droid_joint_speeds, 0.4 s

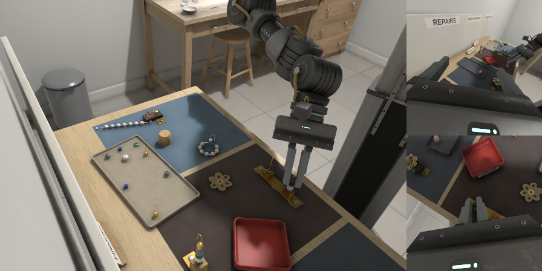R joints 5 30 -60 113 12 -59 -148, 403 -112 50, 57 25 -78, 40 -92 0, 12. L joints 67 46 -118 64 28 51 -107, 604 259 214, 24 -94 -24, -97 -23 -7, 110. Torso joints 945. Base. Camera 842 -10 507, -61 -46 -65, -63 77 4

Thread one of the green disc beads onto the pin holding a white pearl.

[0.00, 0.00, 0.00, -0.01, 0.00, 0.00, 0.00, 1.00, 0.00, 0.00, 0.00, 0.00, 0.00, 0.00, 0.00, 0.00, 0.000, 0.000, 0.000, 0.000]
